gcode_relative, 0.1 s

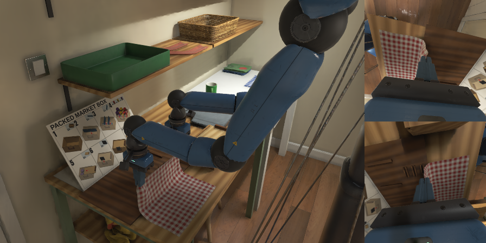R 527 -41 138, 0 0 -100, -100 1 0, 2. L 532 202 137, 1 0 -100, 100 -1 1, 2. Base. Camera 6 806 815, 44 -75 -48, -86 -51 0

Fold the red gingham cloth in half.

T1 G91 G1 X-9.6 Y0.0 Z0.4 A0.0 B0.0 C0.0 S3.3
T2 G91 G1 X-9.6 Y1.2 Z1.0 A0.0 B0.0 C0.0 S4.9
